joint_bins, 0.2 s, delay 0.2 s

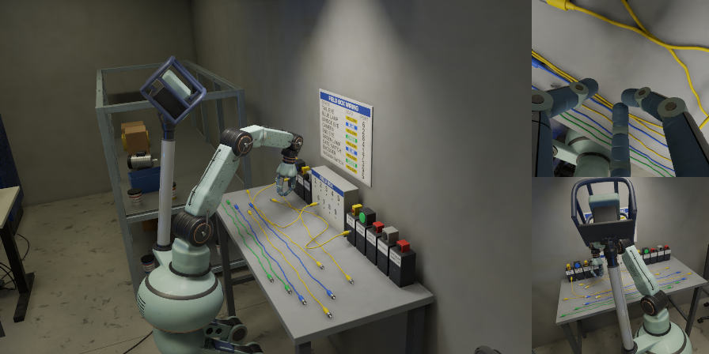R joints -18 24 75 3 81 104, 463 179 98, -23 4 -97, 7 -100 -6, 20, tips 0 -34 147, 9 5 147, -9 5 146. Torso joints 149. Base. Camera -449 -1506 937, 41 84 -37, 88 -46 -7

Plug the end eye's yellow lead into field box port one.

125 128 130 134 120 158 36 128 128 128 128 128 128 128 128 128 128 128 128 128
